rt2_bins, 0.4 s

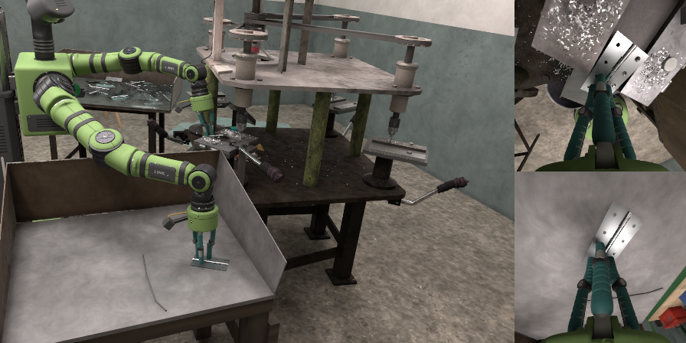R 409 -678 566, 1 -10 -100, 49 -87 9, 23. L 590 -136 727, 18 -24 -95, 7 -96 25, 12. Camera 87 -1649 1276, 40 83 -40, 91 -39 9

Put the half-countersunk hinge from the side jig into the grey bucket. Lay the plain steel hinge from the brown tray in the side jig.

0 126 139 127 140 129 128 200 125 130 140 131 126 128 255
